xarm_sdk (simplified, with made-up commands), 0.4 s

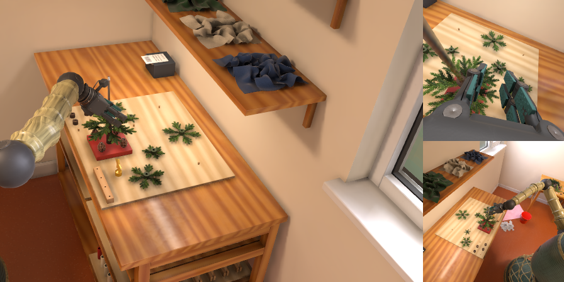R 754 40 1021, 65 25 -72, 36 -93 0, 39. Camera 698 -1457 2084, 22 76 -61, 98 -18 12
arm.set_servo_cartesian([754.0, 39.6, 1020.6, 179.9, -44.0, 21.4])
arm.set_gripper_position(293)

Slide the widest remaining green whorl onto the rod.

arm.set_servo_cartesian([861.4, 75.2, 990.1, 180.0, -44.5, 26.7])
